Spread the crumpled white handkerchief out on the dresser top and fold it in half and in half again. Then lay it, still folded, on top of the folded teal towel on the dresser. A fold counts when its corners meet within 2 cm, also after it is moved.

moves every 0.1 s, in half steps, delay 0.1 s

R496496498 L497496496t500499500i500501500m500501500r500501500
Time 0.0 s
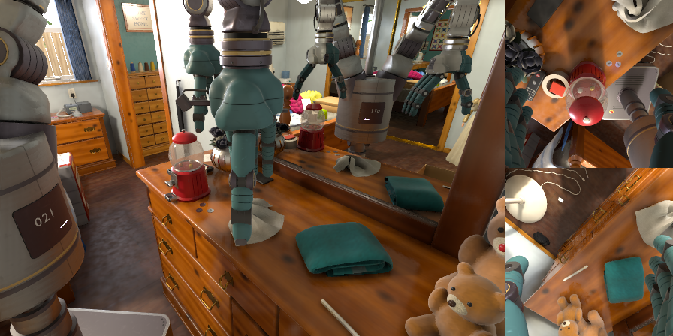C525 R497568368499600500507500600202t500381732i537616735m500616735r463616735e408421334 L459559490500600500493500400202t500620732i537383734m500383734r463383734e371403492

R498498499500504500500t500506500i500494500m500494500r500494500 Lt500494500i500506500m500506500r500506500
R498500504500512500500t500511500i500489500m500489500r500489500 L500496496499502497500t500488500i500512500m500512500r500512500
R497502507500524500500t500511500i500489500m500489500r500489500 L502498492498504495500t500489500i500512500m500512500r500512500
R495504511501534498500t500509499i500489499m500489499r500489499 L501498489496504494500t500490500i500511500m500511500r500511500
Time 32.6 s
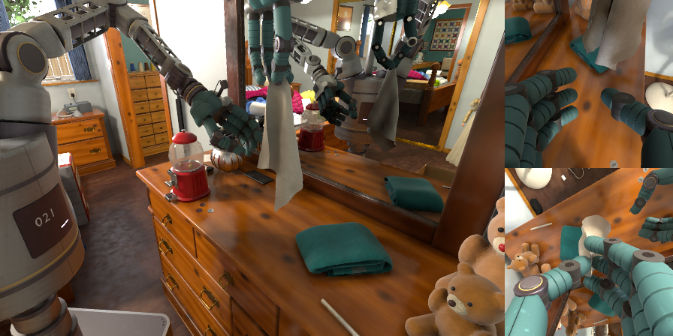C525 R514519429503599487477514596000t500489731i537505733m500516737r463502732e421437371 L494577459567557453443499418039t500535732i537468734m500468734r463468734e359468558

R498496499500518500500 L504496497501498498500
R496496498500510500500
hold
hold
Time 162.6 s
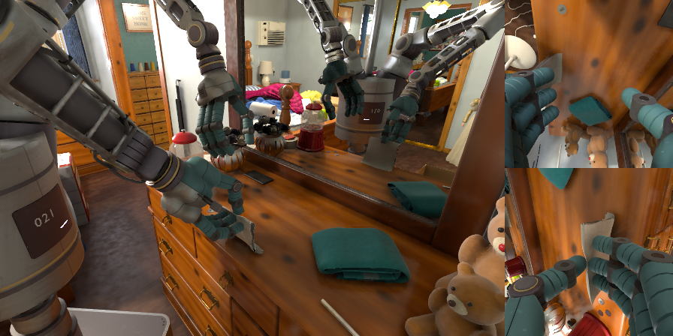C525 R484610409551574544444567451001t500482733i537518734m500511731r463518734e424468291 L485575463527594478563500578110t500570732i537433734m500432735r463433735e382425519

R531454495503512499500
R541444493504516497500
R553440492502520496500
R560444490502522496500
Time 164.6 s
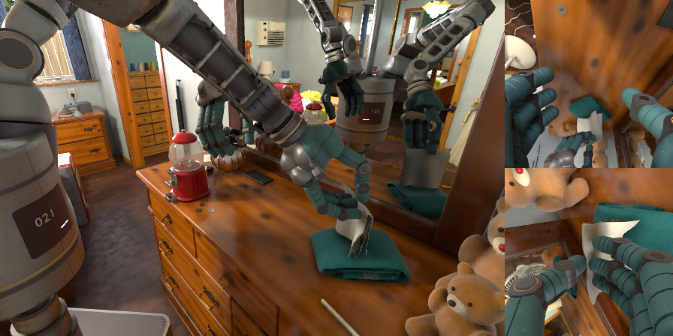C525 R567592399569572497428569504001t500482733i537518734m500511731r463518734e440472330 L485575463527594478563500578110t500570732i537433734m500432735r463433735e382424519

R564500490500506496500
R560502490500506496500
R550502492500506496500
R534500494
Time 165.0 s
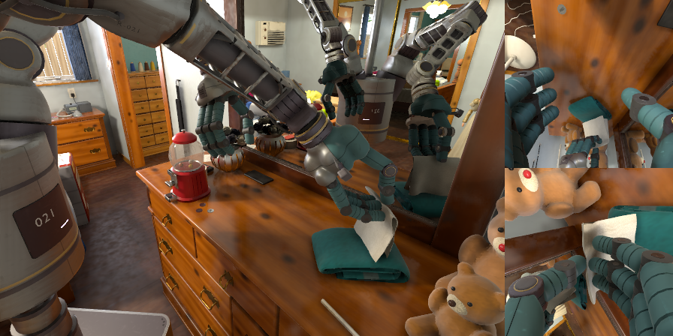C525 R579593398570572494429570507001t500482733i537518734m500511731r463518734e442478336 L485575463527594478563500578110t500570732i537433734m500432735r463433735e382424519

R516498494
R503498493499500497500
hold
hold
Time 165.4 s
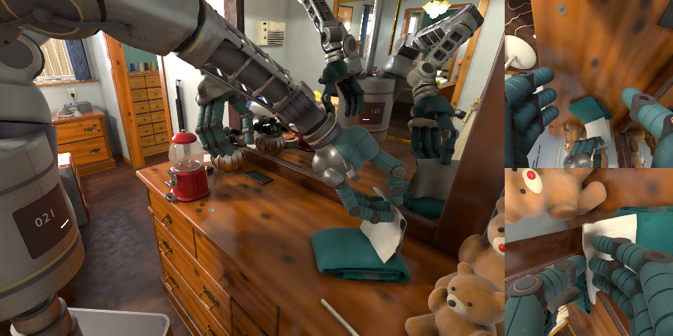C525 R583593397570571493429570507001t500482733i537518734m500511731r463518734e444481339 L485575463527594478563500578110t500570732i537433734m500432735r463433735e382424519

R496498498
hold
hold
hold
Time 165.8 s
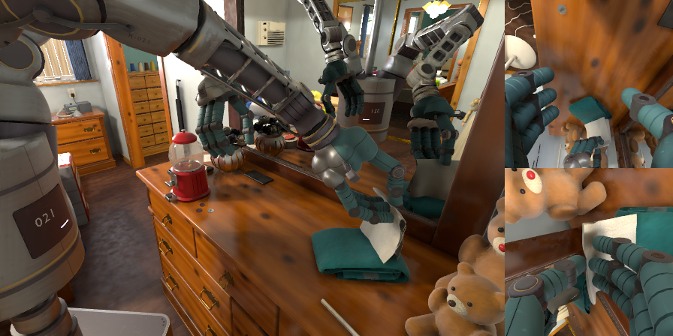C525 R583593397570571493430571507001t500482733i537518734m500511731r463518734e444481339 L485575463527594478563500578110t500570732i537433734m500432735r463433735e382424519

hold
hold
hold
hold
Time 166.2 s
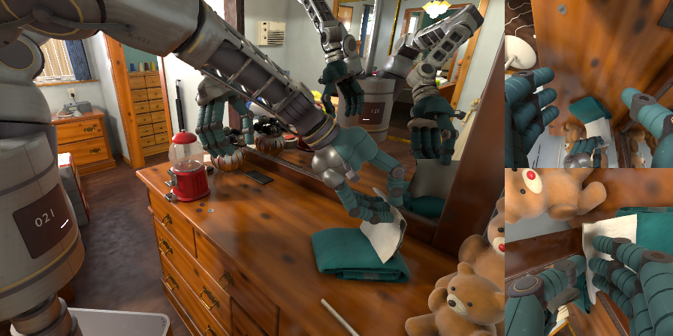C525 R583593397570571493430571507001t500482733i537518734m500511731r463518734e444481338 L485575463527594478563500578110t500570732i537433734m500432735r463433735e382424519

hold
hold
hold
R499484497
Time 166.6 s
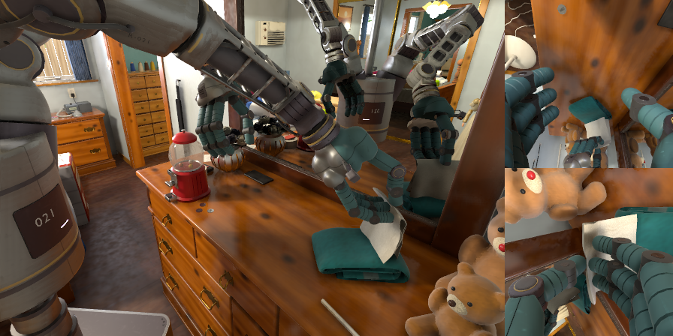C525 R583593397570571493430571507001t500482733i537518734m500511731r463518734e444481338 L485575463527594478563500578110t500570732i537433734m500432735r463433735e382424519

R499474497501500503500
R499470497
R499472497
hold
